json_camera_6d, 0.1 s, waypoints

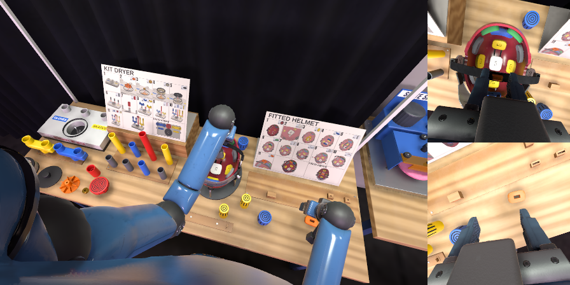R 366 256 777, 15 27 95, 90 36 -24, 68. L 27 -11 821, 2 27 96, 97 24 -8, 32. Base. Head 14 56. Camera 971, 0 -56 -83
{"right": {"position": [0.366, 0.256, 0.777], "rotation": [0.406, -0.895, 0.186, 0.902, 0.358, -0.242], "gripper": 0.068}, "left": {"position": [0.027, -0.011, 0.821], "rotation": [0.250, -0.933, 0.257, 0.968, 0.237, -0.084], "gripper": 0.032}, "base": [0.000, 0.000, 0.000], "head": [0.250, 0.976]}

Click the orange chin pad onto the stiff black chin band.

{"right": {"position": [0.376, 0.267, 0.793], "rotation": [0.401, -0.897, 0.184, 0.902, 0.352, -0.249], "gripper": 0.068}, "left": {"position": [0.022, -0.013, 0.810], "rotation": [0.247, -0.934, 0.260, 0.969, 0.231, -0.092], "gripper": 0.032}, "base": [0.000, 0.000, 0.000], "head": [0.233, 0.982]}
